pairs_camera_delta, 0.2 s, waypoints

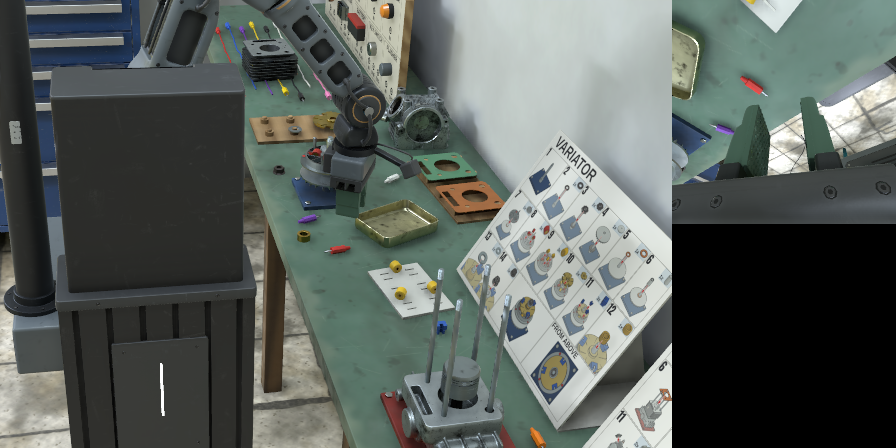R 25 -34 1683, -6 86 51, -27 48 -83, 30. Base. Camera 946, 6 -86 -50

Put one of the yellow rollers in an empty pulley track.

position x=+28 y=+39 z=-20 rotation rx=-0.7 ry=+0.5 rz=+0.1 | base forward=+0 left=+0 turn_left=+0.0
